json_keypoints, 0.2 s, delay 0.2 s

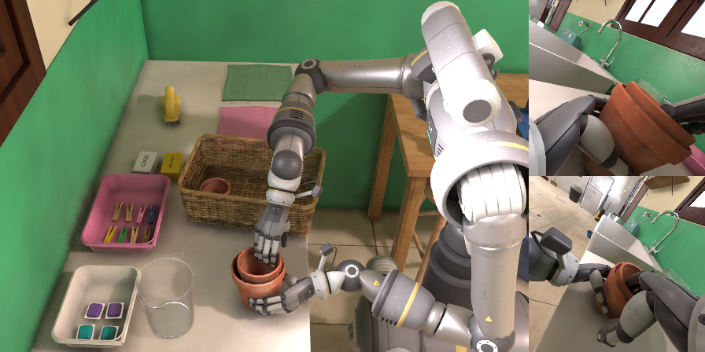R 501 102 93, -5 13 -99, 36 93 10, 60, tips 12 4 104, 17 79 105, 3 74 105, -10 75 102, -23 81 89. L 536 168 53, 90 -39 -21, -40 -92 -2, 81, tips 10 16 101, 20 -90 103, 4 -86 105, -10 -84 103, -23 -84 88. Camera 506 969 1077, 2 -76 -65, -100 -4 0
{"right": {"points": [507.4, 86.9, 211.7, 486.4, 65.6, 88.9, 515.2, 139.3, 96.9], "thumb": [12.4, 4.3, 104.2], "index": [16.9, 78.9, 104.9], "middle": [3.0, 74.0, 105.3], "ring": [-10.4, 74.6, 102.4], "little": [-23.2, 81.1, 89.4]}, "left": {"points": [427.8, 214.7, 77.9, 515.5, 122.1, 52.2, 555.8, 214.2, 54.3], "thumb": [9.6, 16.4, 100.7], "index": [19.8, -89.6, 102.7], "middle": [4.5, -85.8, 105.4], "ring": [-9.7, -84.1, 102.6], "little": [-22.8, -83.6, 88.1]}}

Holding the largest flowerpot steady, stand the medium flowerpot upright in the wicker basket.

{"right": {"points": [503.6, 80.1, 225.5, 485.1, 67.7, 103.6, 507.2, 125.2, 110.1], "thumb": [12.5, 4.3, 104.2], "index": [18.9, 47.8, 101.0], "middle": [3.0, 73.7, 105.3], "ring": [-10.4, 73.9, 102.4], "little": [-26.1, 82.7, 88.3]}, "left": {"points": [430.8, 221.8, 76.3, 520.2, 132.1, 51.0, 557.5, 219.9, 51.5], "thumb": [14.1, -18.2, 104.9], "index": [17.1, -72.5, 106.4], "middle": [3.5, -74.1, 105.6], "ring": [-10.0, -79.5, 103.4], "little": [-23.2, -84.6, 87.1]}}
